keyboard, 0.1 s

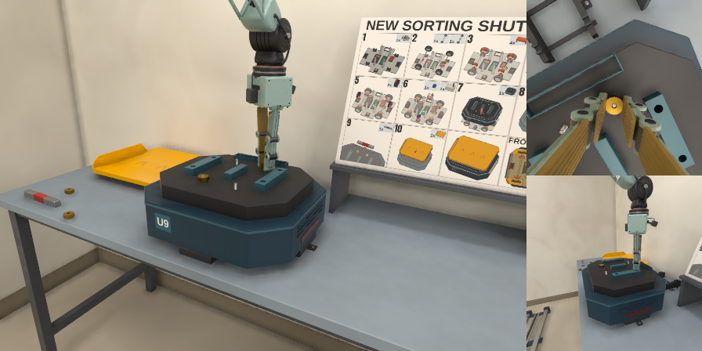R 18 320 999, 0 100 0, 45 0 -89, 26. Base. Camera 510, 1 34 94, 100 -3 0

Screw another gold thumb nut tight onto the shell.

> e5 x13
